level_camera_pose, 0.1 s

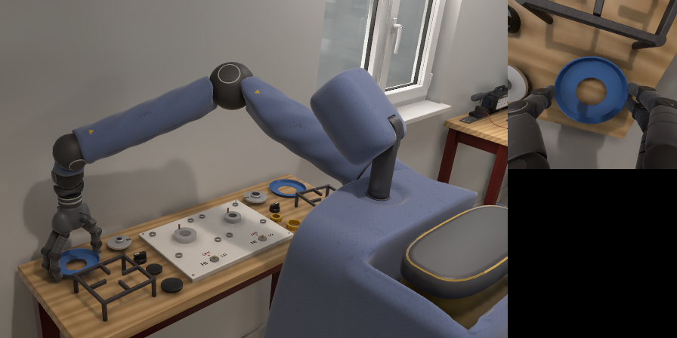R -448 856 1214, -1 100 0, -56 -1 -83, 121, tips 0 -75 177, 15 68 178, -15 69 178. Base. Camera 871, 2 41 91, 100 -6 0
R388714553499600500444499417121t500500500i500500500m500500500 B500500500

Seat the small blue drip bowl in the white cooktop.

R390705555499600500444499417106t500516502i500488501m500487501
